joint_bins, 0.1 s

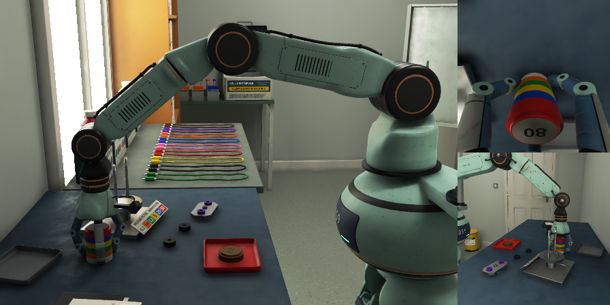R joints -1 66 59 0 50 -42, 649 15 14, 0 0 -100, 72 70 0, 50, tips 0 -31 146, 29 17 146, -29 17 146. Torso joints 319. Base. Camera 416 1029 516, -5 -96 -26, -100 5 0

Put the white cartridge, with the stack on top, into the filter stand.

128 127 129 128 128 128 62 128 128 128 128 128 128 128 128 128 128 128 128 128
